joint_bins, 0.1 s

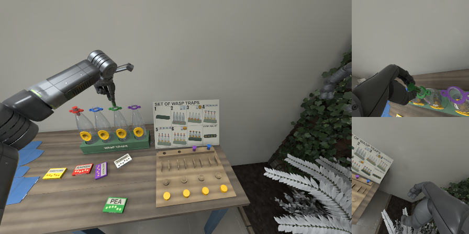R joints 125 79 -78 102 89 -101 26, 378 -441 481, 0 0 -100, 100 -8 0, 52, tips 15 13 124, 24 80 125, 7 80 125, -10 40 66, -21 39 59. L joints 98 36 -81 68 52 -90 64, 642 324 345, 3 7 -100, -79 -61 -7, 11, tips 15 -33 125, 24 -61 126, 7 -58 125, -10 -41 62, -21 -39 56. Torso joints 356. Base. Head 0 36. Camera 83 -1 643, 80 0 -59, 0 -100 0

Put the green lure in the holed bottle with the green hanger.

128 128 128 128 128 128 128 137 128 128 128 128 128 128 128 128 128 128 128 128 128 128 128 127 128 128 128 127 129 128 23 128 130 128 128 128 128 128 128 128 128 128 128 128 128 128 128 128 128 128 128 128
